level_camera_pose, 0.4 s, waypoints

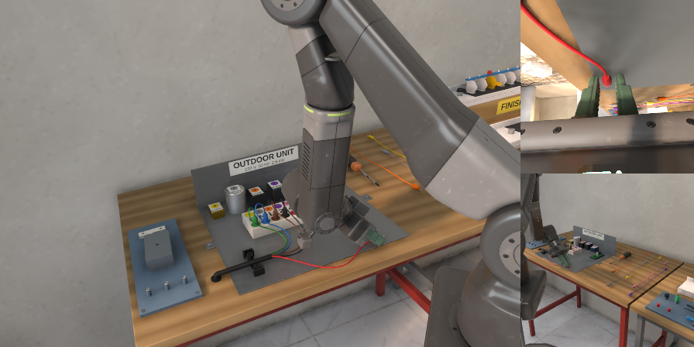R 197 534 697, 66 70 25, -35 0 94, 19. Base. Camera 1333, -4 46 89, 100 10 0
R549634424566570525465500594019 B500500500

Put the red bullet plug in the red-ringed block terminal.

R549633424566571524465501593000
